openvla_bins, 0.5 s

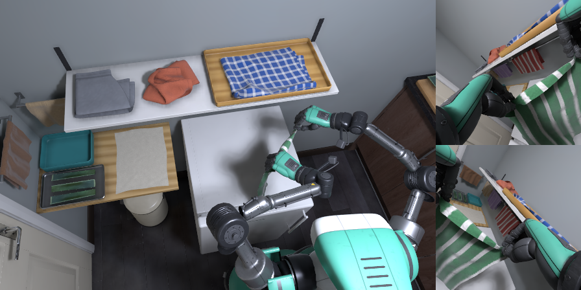R 311 -72 1176, -42 27 87, -79 -57 -20, 0, tips 15 37 125, 21 51 126, 4 48 126, -13 47 122, -28 49 110. L 203 64 1099, -33 15 93, 65 75 11, 0, tips 15 -35 126, 22 -49 125, 5 -49 125, -13 -47 121, -27 -49 109. Base. Camera 1360, 4 -47 -88

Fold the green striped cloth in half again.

128 127 126 128 128 128 0 128 128 128 128 128 128 128 128 128 128 128 128 128 128 128 128 127 127 128 128 128 0 128 128 128 128 128 128 128 128 128 128 128 128 128 128 128 128 128 128
